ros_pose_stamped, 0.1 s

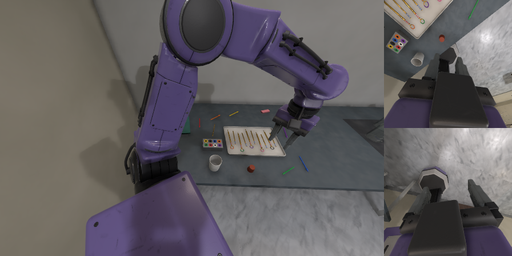R 415 -321 1025, 0 0 -100, 0 -100 0, 94. L 488 168 1034, -4 -8 -100, 18 -98 8, 41. Base. Head 63 48. Camera 87 71 1400, 31 60 -74, 89 -46 0
right_pose: {position: {x: 0.4152, y: -0.3212, z: 1.0252}, orientation: {x: -1.000, y: 0.000, z: 0.000, w: 0.000}}
right_gripper: {position: 0.0940}
left_pose: {position: {x: 0.4885, y: 0.1683, z: 1.0338}, orientation: {x: 0.995, y: 0.090, z: -0.023, w: 0.040}}
left_gripper: {position: 0.0410}
base: {forward: 0.0000, left: 0.0000, turn_left: 0.000}
head: {pan: 1.091, tilt: 0.832}

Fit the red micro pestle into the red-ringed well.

right_pose: {position: {x: 0.4153, y: -0.3217, z: 1.0250}, orientation: {x: -1.000, y: 0.000, z: 0.000, w: 0.000}}
left_pose: {position: {x: 0.4742, y: 0.2443, z: 1.0146}, orientation: {x: 0.985, y: 0.156, z: -0.048, w: 0.060}}
left_gripper: {position: 0.0280}
